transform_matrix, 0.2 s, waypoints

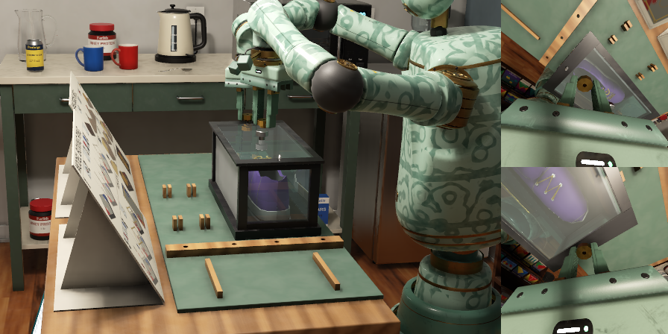R 535 -70 197, 0 0 -100, 100 -2 0, 25. L 456 230 259, 1 -1 -100, 78 -62 1, 27. Base. Camera 259 1852 647, 13 -95 -29, -99 -15 3
right matrix: 0.021 1.000 -0.001 0.535 1.000 -0.021 -0.004 -0.070 -0.004 -0.001 -1.000 0.197; gripper: 0.025
left matrix: 0.621 0.784 0.010 0.456 0.784 -0.621 -0.006 0.230 0.001 0.012 -1.000 0.259; gripper: 0.027
base: 0.000 0.000 0.000

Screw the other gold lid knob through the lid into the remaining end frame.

right matrix: 0.034 0.999 0.001 0.535 0.999 -0.034 -0.007 -0.069 -0.007 0.001 -1.000 0.197; gripper: 0.015
left matrix: 0.460 0.888 -0.006 0.423 0.888 -0.460 0.001 0.248 -0.002 -0.006 -1.000 0.243; gripper: 0.000
base: 0.000 0.000 0.001
